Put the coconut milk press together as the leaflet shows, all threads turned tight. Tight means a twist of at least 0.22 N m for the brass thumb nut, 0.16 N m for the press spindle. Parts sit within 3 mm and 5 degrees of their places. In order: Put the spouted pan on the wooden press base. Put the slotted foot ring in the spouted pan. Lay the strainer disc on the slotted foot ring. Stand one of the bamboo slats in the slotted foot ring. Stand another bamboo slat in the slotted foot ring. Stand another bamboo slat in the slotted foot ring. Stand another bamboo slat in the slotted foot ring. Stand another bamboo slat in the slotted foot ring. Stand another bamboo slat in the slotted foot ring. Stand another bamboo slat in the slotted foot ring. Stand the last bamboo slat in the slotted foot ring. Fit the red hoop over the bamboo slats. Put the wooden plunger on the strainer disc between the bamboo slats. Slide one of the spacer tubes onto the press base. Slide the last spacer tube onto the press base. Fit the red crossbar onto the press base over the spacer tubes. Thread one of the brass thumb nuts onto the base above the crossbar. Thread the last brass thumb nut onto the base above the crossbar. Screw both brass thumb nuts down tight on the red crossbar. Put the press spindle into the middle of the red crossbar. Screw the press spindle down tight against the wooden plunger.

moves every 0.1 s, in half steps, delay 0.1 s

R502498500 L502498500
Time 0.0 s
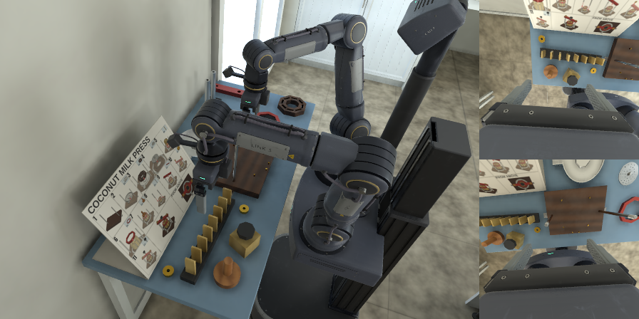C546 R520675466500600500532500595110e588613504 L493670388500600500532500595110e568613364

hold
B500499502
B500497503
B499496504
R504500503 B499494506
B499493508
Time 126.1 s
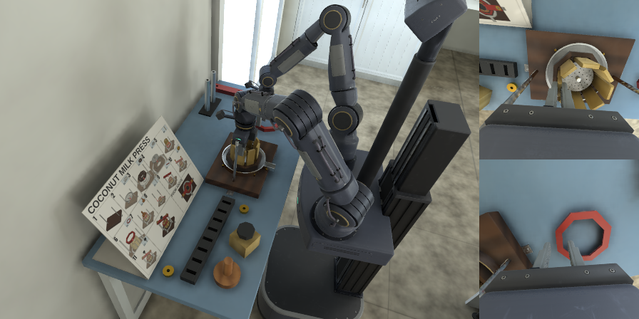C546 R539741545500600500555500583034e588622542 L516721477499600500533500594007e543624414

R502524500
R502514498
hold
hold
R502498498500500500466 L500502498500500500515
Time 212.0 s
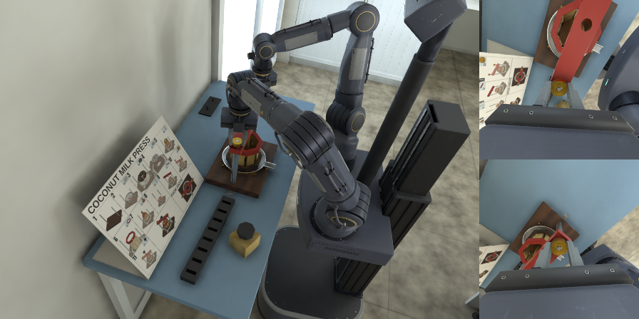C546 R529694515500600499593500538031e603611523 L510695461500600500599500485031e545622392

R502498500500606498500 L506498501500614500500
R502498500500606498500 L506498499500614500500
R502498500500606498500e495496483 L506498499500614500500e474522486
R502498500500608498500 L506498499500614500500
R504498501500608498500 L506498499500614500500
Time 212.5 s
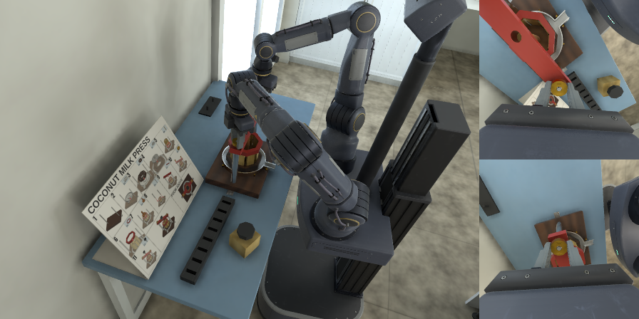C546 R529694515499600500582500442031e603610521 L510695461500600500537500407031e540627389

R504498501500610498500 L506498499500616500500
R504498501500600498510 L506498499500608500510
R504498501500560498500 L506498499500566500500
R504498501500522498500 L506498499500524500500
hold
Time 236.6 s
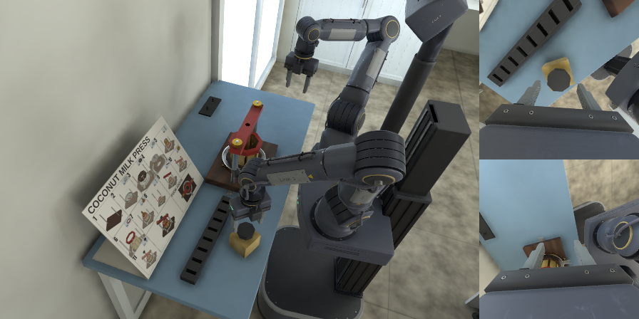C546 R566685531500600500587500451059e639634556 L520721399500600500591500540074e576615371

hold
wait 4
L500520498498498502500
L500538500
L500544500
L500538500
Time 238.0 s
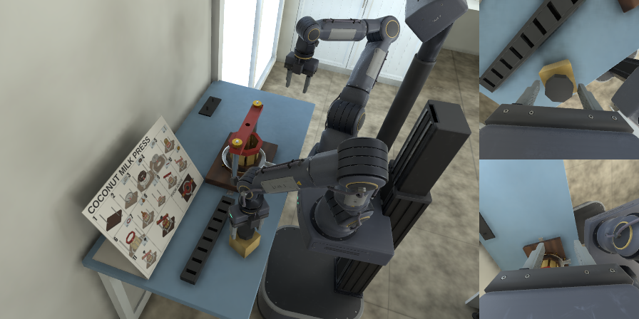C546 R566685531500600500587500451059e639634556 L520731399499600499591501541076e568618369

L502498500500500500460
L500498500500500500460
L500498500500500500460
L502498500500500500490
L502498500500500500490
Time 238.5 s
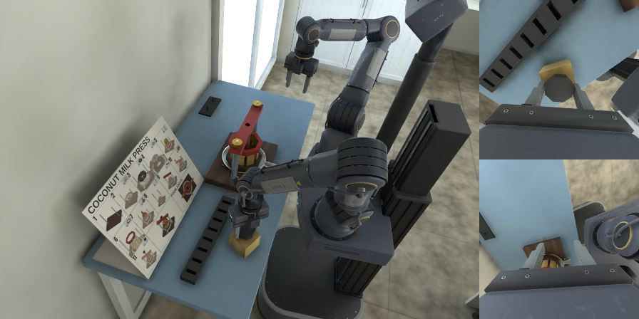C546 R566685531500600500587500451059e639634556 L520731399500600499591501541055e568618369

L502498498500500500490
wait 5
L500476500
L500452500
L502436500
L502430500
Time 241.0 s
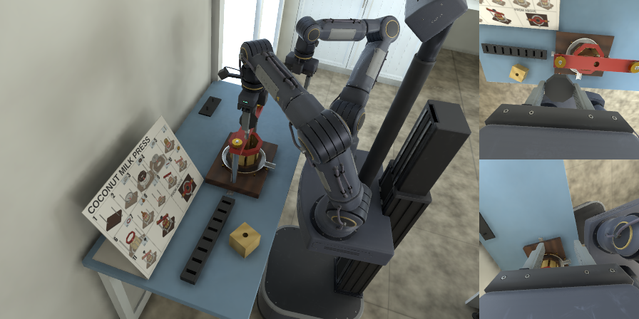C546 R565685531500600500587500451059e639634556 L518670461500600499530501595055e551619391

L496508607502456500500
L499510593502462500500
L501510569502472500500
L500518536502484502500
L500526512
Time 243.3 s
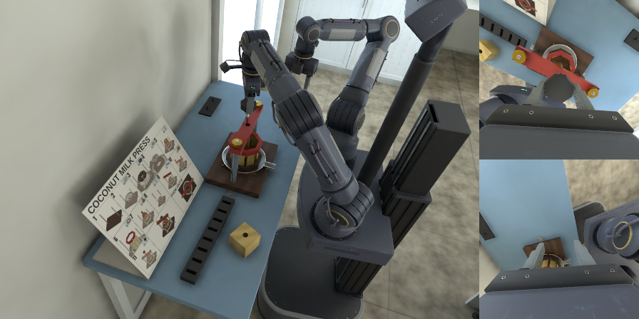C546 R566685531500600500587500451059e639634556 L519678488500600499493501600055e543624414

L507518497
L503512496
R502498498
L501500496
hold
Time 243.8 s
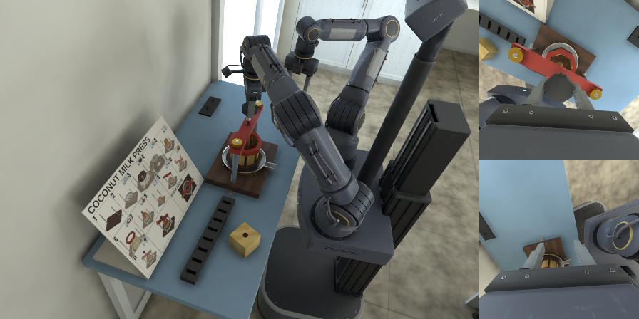C546 R566685531500600500587500451059e639634556 L520681488500600499493501600055e542624413

hold
L502510500
L502522500500502500500
L500524498
L503520496
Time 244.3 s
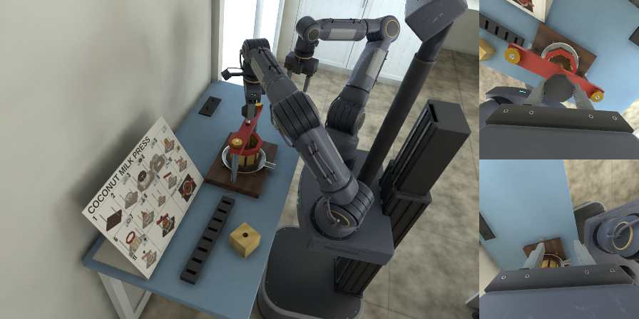C546 R566685531500600500587500451059e639634556 L520685488500600499494501600055e541625413

L502516498
L502512498
hold
hold
L504502499500548500500
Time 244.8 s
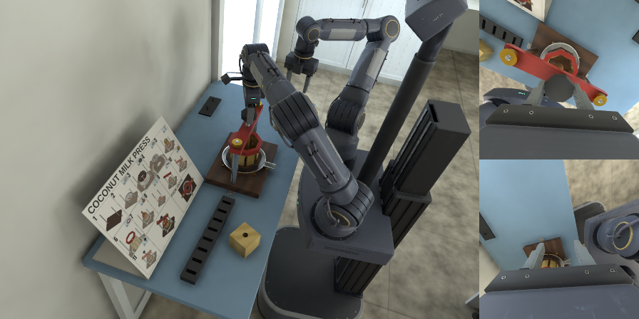C546 R566685531500600500587500451059e639634556 L520688488500600499494501600055e541625413

L505502497502598500500
L505502497502616500500e474520488
L505502497500616500500
L505502497500618498500
L505502497500618498500e473526493
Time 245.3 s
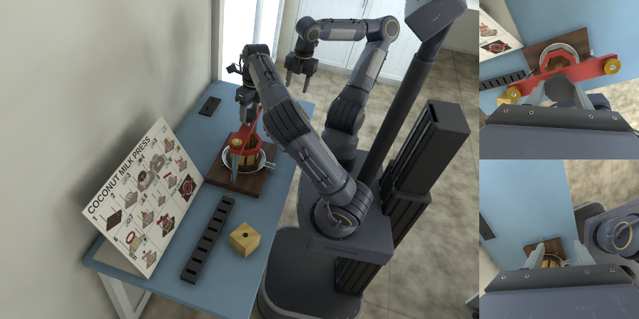C546 R565685531500600500587500451059e639634556 L520688488499600500580501560055e535629411

L505502497500620498500
L505502497500618498500
L505502497498616500500e472528499
L505502497498618500500
L505502497498618500500
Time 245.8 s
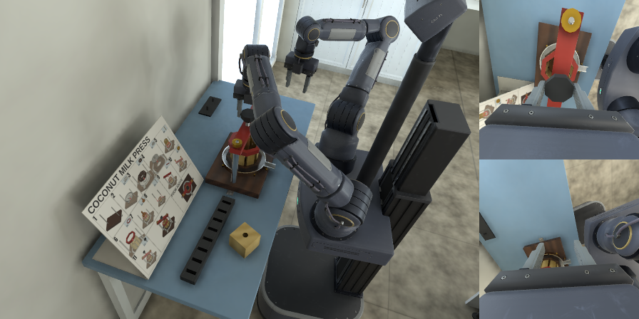C546 R565685531500600500587500451059e639635556 L520688488499600500594501466055e530635410

L505502497498616500500e475530504
L505502497498618500500
L505502497498620500500
L505502497498618500500e476532508
L505502497498620500500e487518506
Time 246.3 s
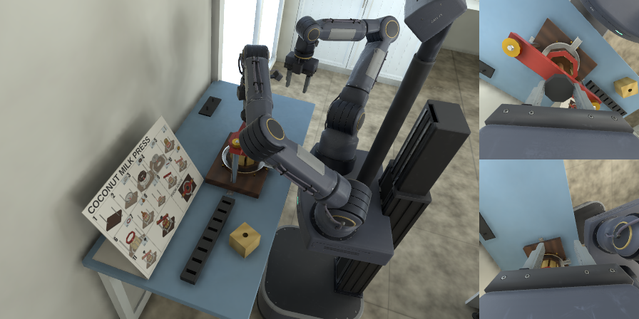C546 R566685531500600500587500451059e639635556 L520689488499600501515501401055e524642410

L505502497498620500500
L505502497498610500510e499500504
L505502497498568500509
L505502497498528502500
hold
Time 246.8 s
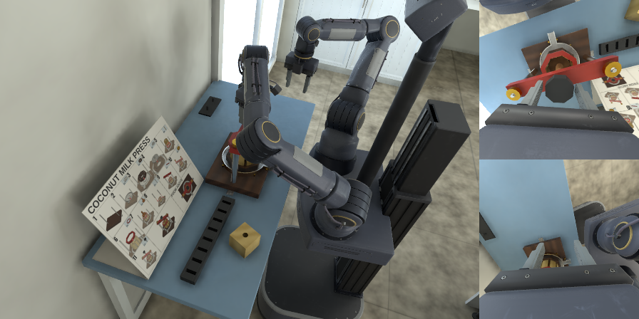C546 R566685531500600500587500451059e639634556 L520689488500600500435500424065e522644411

L503498496500492500500
L503498496500452500500
L500498498500412500500
L502498498500392500500
L502498498500386500500
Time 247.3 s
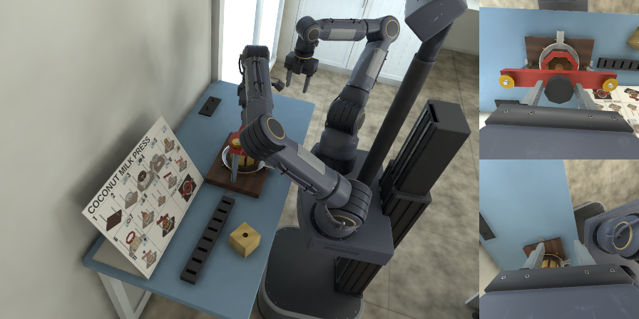C546 R566685531500600500587500451059e639634556 L520689488500600500473500404064e524642411

L502498498500386500500
L500498498502386500500e520478499
L501498496502390500500
L503500496500390500500
L502498498500386500500
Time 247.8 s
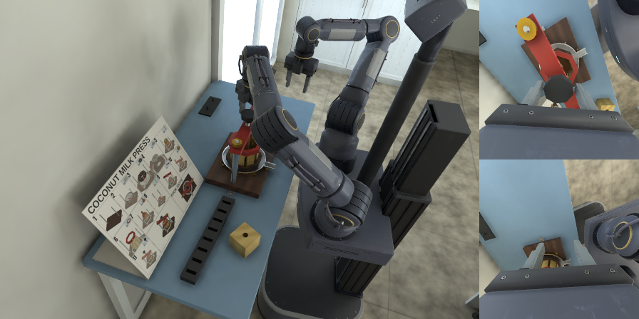C546 R565685531500600500587500451059e639635556 L520689488500600500570500429064e530634410

L502498498500386500500e521480506
L500498498500386500500
L501500496500386500500
L503498496500386502500
L502498498500390502500e519484505
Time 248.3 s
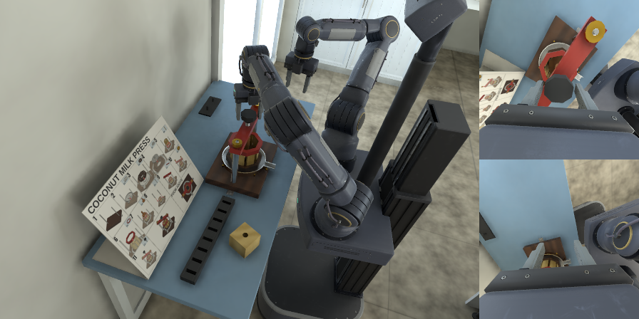C546 R566685531500600500587500451059e639634556 L520689488500600500596500527064e537628412

L502498498502388500500
L500500498502388500500
L503498496500390500500
L502498498500390500500
L500498498502388500500
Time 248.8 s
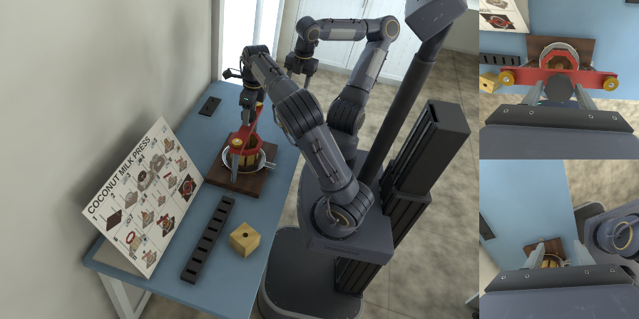C546 R566685531500600500587500451059e639634556 L520689488500600500525500597064e543623414

L500498498502388500500e519490507
L503498496500390500500
L503500496500388500500
L502498498500390502500
L502498498500390502500
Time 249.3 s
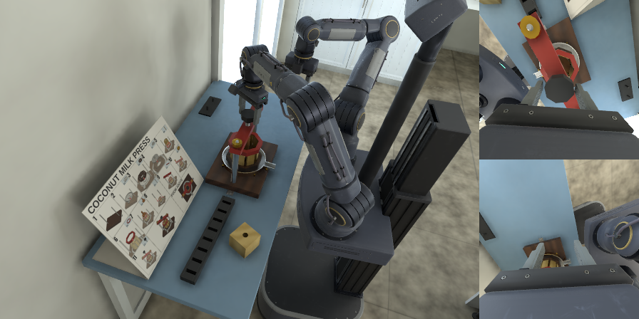C546 R565685531500600500587500451059e639634556 L520689488500600500428500569064e550620416

L502498498502388500500
L503498496502396500460e515494507
L503498496500436500460
L501498496500476500460
hold
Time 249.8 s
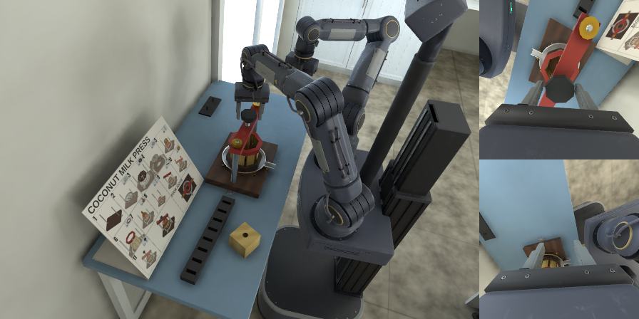C546 R566685531500600500587500451059e639635556 L520689488500600500400500496060e554618419

L505498497500500500460
L505498497500502500490
L504498499500502500490
L504498499500500500490
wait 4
L505500497500548500500
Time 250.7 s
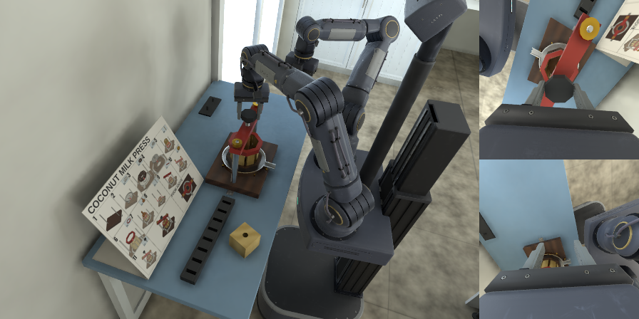C546 R565685531500600500587500451059e639635556 L520689488500600500400500495055e555618419

L505500497500596500500
L505500497500614500500
L505500497500612500500
L505500497500614500500
L505500497500614500500e471514489
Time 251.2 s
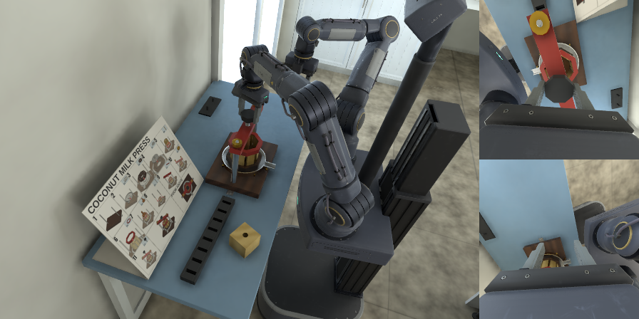C546 R565685531500600500587500451059e639635556 L520689488500600500438500579055e550620416

L505500497498616500500
L505500497498614500500
L505500497498614500500
L505500497498612500500
L505500497498616500500e471518491
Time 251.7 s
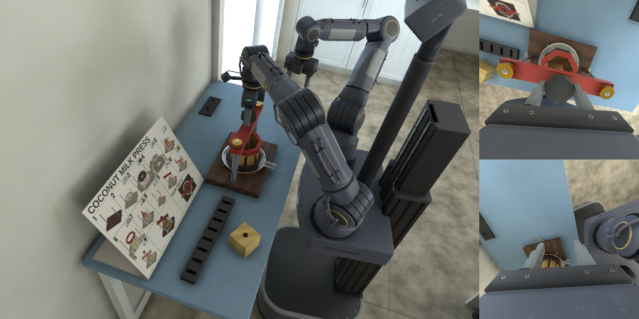C546 R565685531500600500587500451059e639635556 L520689488500600500528500596055e545623414

L505500497498614500500
L505500497498616500500
L505500497498614502500
L505500497498616502500e472522495
L505500497498616502500
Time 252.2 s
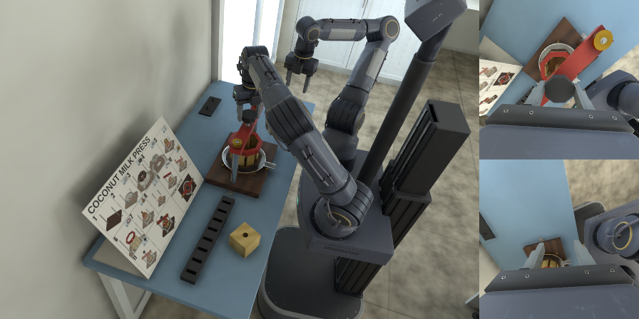C546 R565685531500600500587500451059e639634556 L520690488500600500599500512055e536628411

L505500497498614502500
L505500497500616502500
L505500497500616502500e474526498
L505500497500616502500
L505500497500614502500
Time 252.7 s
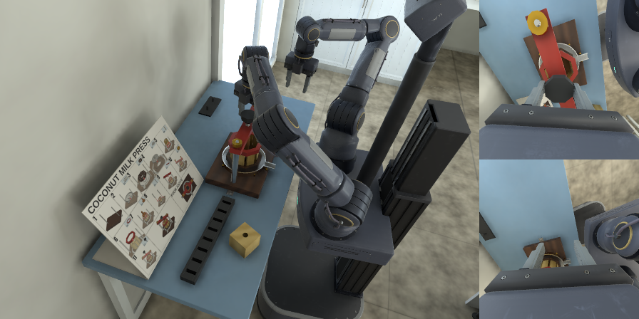C546 R565685531500600500587500451059e639635556 L520690488500600500568500426055e531633410

L505500497500614500500
L505500497500616500500e473530502
L505500497500614500500
L505500497500614500500
L505500497500608500510e479530505
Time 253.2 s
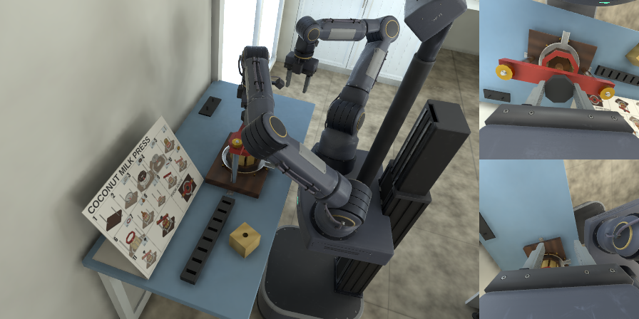C546 R565685531500600500587500451059e639634556 L520690488500600500461500408055e524641410

L505500497500570500509
hold
L505500497500506500500
hold
hold
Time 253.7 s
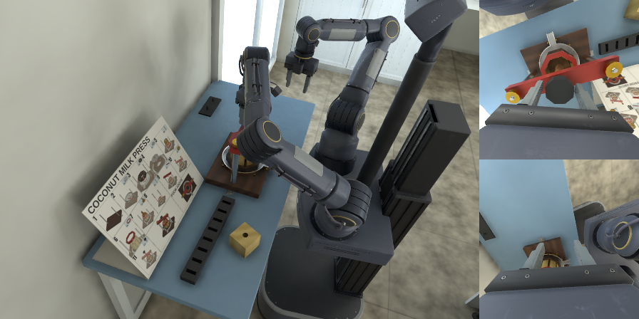C546 R566685531500600500587500451059e639635556 L520690488500600500435500424064e522644411

L500498498500492500500
L500498498500454500500
L500498498500412500500
L502498498500392500500e518476499
L502498498502390500500
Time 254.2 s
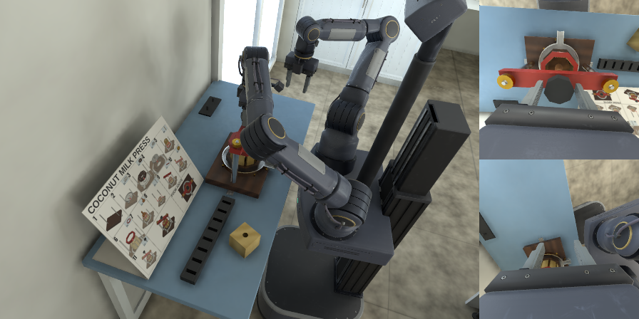C546 R566685531500600500587500451059e639635556 L520690488500600500474500403064e524641411

L501500496500388500500
L503498496500390500500e520476501
L502498498500388502500
L500498498500390502500
L502498498502388500500
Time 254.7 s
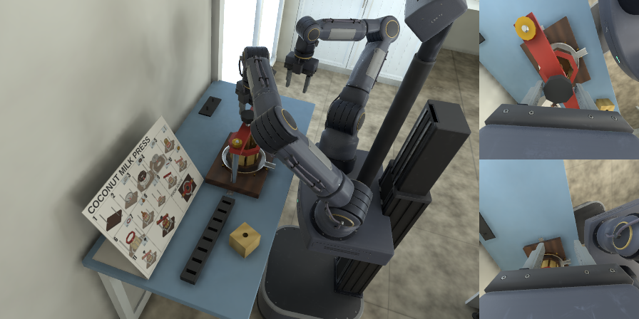C546 R566685531500600500587500451059e639634556 L520690488499600499578500437064e531633411

L502498498502388500500e520480503
L501498496500388500500
L500498498500388500500
L502498498502388500500
L502500498500388500500e521484506
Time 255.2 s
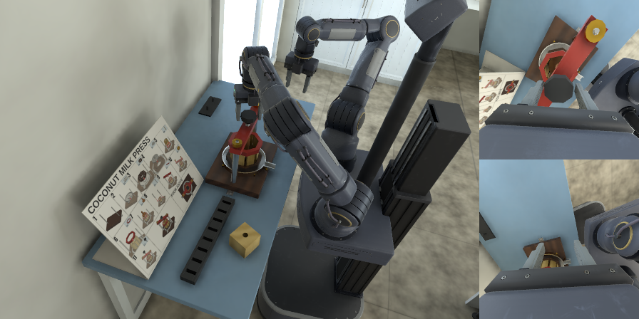C546 R565685531500600500587500451059e639634556 L520690488500600500596500527064e536628412

L503498496500390500500
L502498498500388500500
L502498498502388500500
L500498498502386500500e521488506
L501500496500388500500
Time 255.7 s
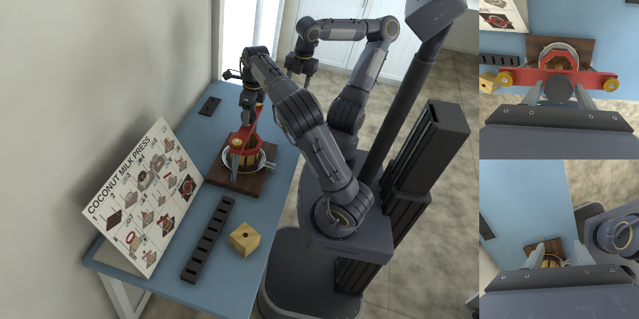C546 R566685531500600500587500451059e639634556 L520690488500600500525500597064e543623414

L501498496500388500500
L502498498500390502500
L502498498500390502500
L502498498502390500500e517490507
L503498496502388500500
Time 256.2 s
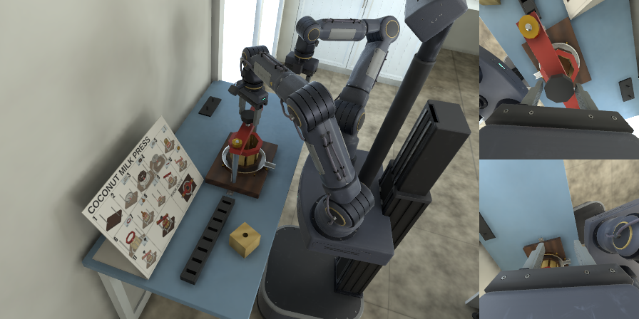C546 R566685531500600500587500451059e639635556 L520690488500600499428500569064e550620417

L503500496500390500500
L503498496500394500460
L500498498500432500460
L501498496500476502460
hold
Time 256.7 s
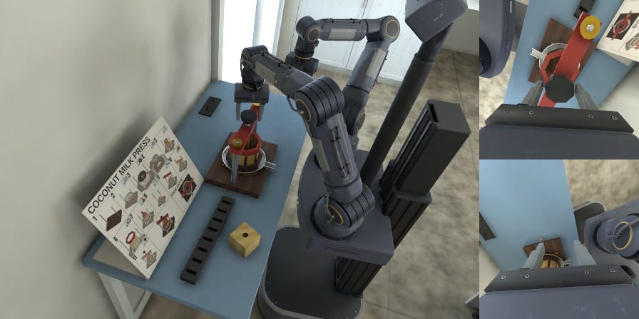C546 R566685531500600500587500451059e639634556 L520690488500600500400500495063e555618419

L502498498502500500460
L504498499500502500490
L505498497500502500490
L505498497500502500490
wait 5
L504500499500546500500
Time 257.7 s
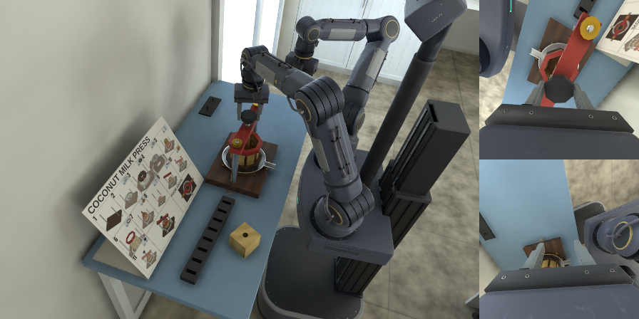C546 R565685531500600500587500451059e639634556 L520690488499600500400499495055e555618419

L504500499500594498500
L504500499500612498500e472512485
L505500497500612500500
L505500497500614498500
L505500497498614498500
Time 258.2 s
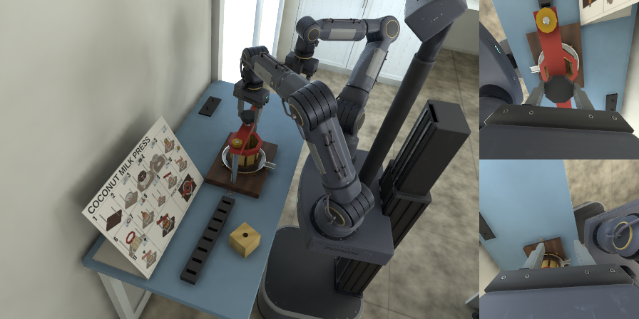C546 R565685531500600500587500451059e639634556 L520690488499600500424499565055e550620416

L505500497498616500500
L505500497498612500500e471516491
L505500497498616500500
L505500497498614500500
L505500497498612500500
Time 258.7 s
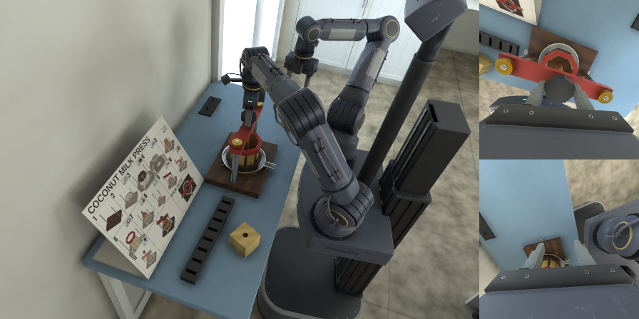C546 R565685531500600500587500451059e639634556 L520690488499600501529499596055e543624413

L505500497496614499500
L505500497496614499500e472522497
L505500497498616502500
L505500497498614502500
L505500497498616502500e472524497
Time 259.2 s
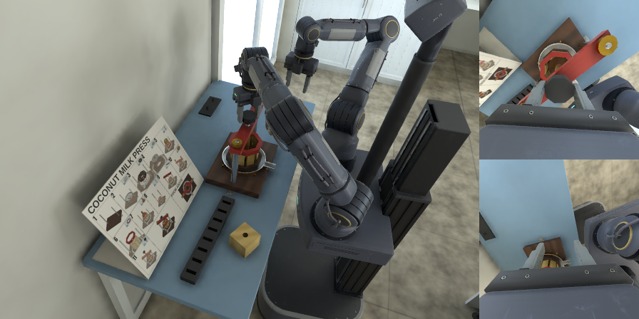C546 R565685531500600500587500451059e639635556 L520691488500600501597500523055e536629411

L505500497498612502500
L505500497500614502500
L505500497500612502500
L505500497500616502500e474528498
L505500497500614500500
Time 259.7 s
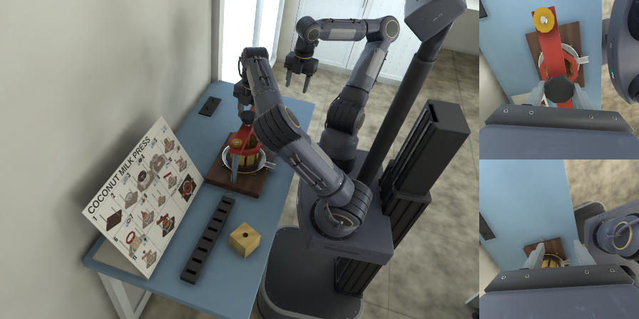C546 R565685531500600500587500451059e639635556 L520691488500600500575500434055e531633410

L505500497500612500500
L505500497500612500500
L505500497500614500500e475530502
L505500497500614500500
L505500497500606500510
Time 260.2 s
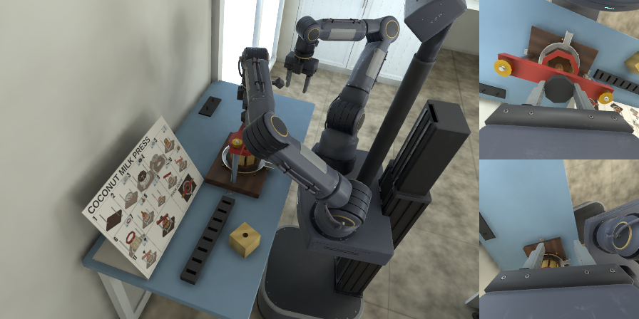C546 R565685531500600500587500451059e639635556 L520691488500600500480500402055e525641410

L505500497500568500500
L505500497500526500500
hold
L500498498500494500500
L500498498500454500500e504494501
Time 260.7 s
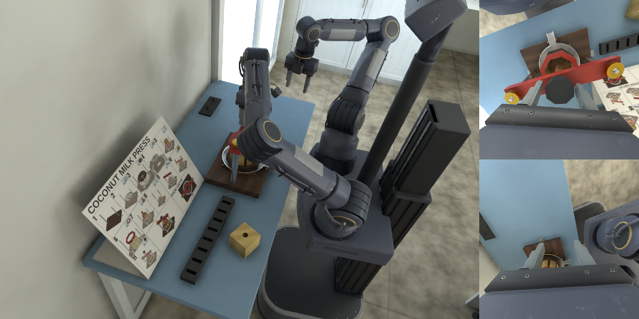C546 R566685531500600500587500451059e639635556 L520691488500600500435500424065e522644410

L500498498500412500500
L500500498500392500500
L502498498500386500500e520474499
L502498498502390500500
L500498498500388502500
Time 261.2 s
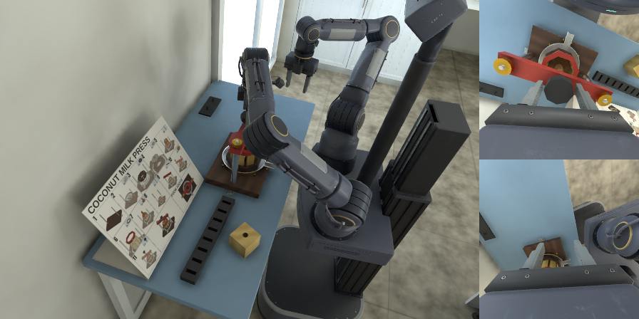C546 R566685531500600500587500451059e639634556 L520691488500600500516500401065e527638410

L502498498500388500500e522476502
L502498498502390500500
L501498496500388500500
L501498496500388500500e522480504
L502498498500386500500
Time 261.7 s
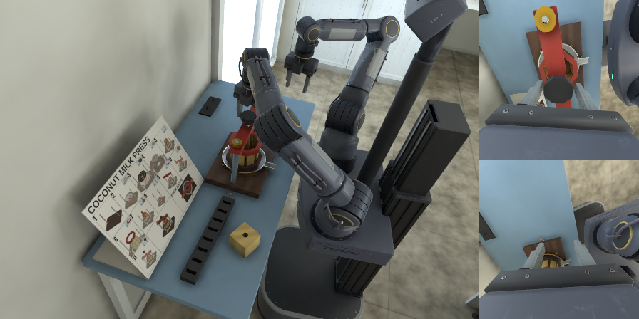C546 R566685531500600500587500451059e639634556 L520691488500600500589500454065e532632411

L502500498500390500500
L502498498502388502500
L503498496502388502500e522482504
L503498496500388500500
L500500498500390498500
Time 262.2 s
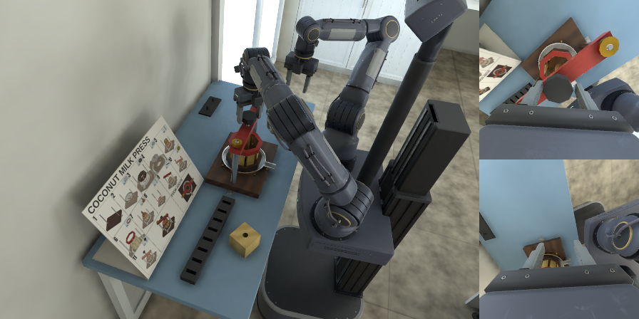C546 R566685531500600500587500451059e639634556 L520691488499600500577501564065e540626412

L500498498502388500500
L503498496502388502500
L502498498500390500500
L502498498500386500500e518490511
L500498498500388500500
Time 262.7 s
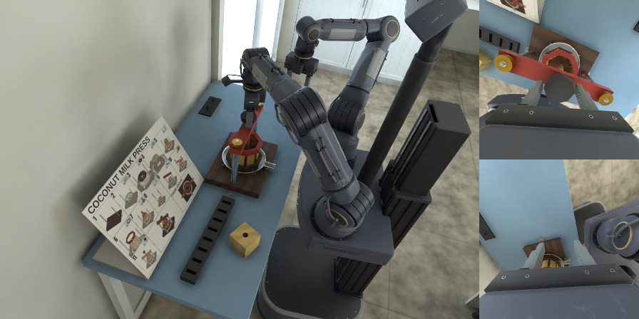C546 R566685531500600500587500451059e639634556 L520691488500600500494500600065e546622415

L501498496502390500500
L502498498502388500500
L505500497500386500500
L503498496500388500500
L500498498500398502460e517492509
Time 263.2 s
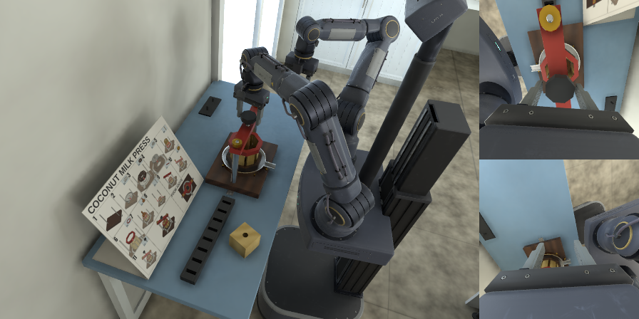C546 R566685531500600500587500451059e639634556 L520691488500600500406500534065e553618418

L500498498500432502460
L502500498500476500460
hold
L505498497502502500460
L505498497502502500490
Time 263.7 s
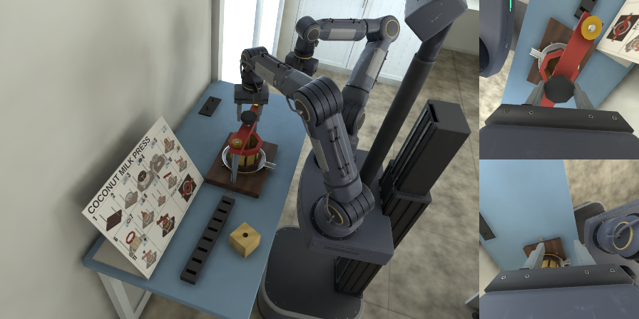C546 R565685531500600500587500451059e639634556 L520691488500600499400500494055e554618419

L505498497500502500490
L505498497500502500490
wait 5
L505498497500548500500
L505498497500594500500
L505500497498614500500
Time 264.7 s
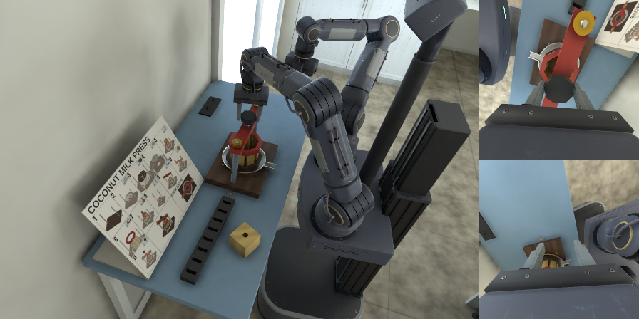C546 R565685531500600500587500451059e639634556 L520691488499600500402499517055e554618418

L505500497498616500500
L505500497498614500500
L505500497498614500500e471516489
L505500497498614500500
L505500497498614500500
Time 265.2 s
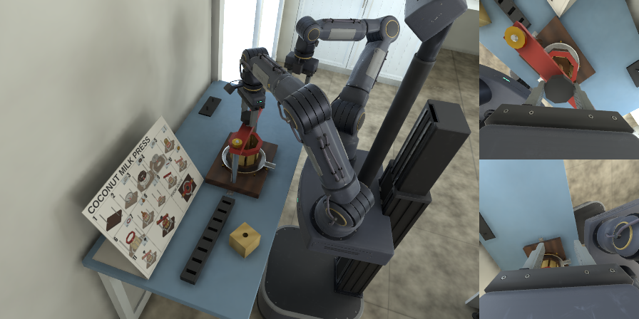C546 R565685531500600500587500451059e639634556 L520691488499600500467499594055e548621415

L505500497498614500500
L505500497498614500500
L505500497498616500500e471520493
L505500497498616500500
L505500497498616502500
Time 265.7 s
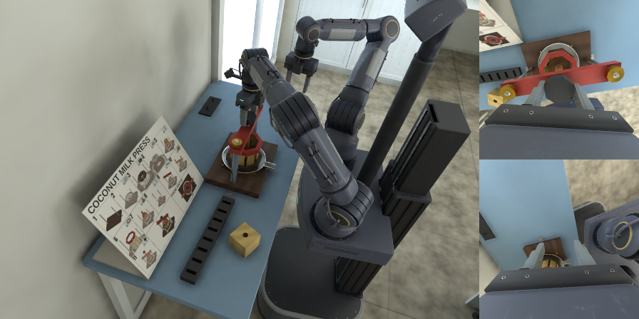C546 R565685531500600500587500451059e639635556 L520691488500600501565500576055e541625412

L505500497498614502500
L505500497498616502500e472524497
L505500497498614502500
L505500497498616502500
L505500497498616502500
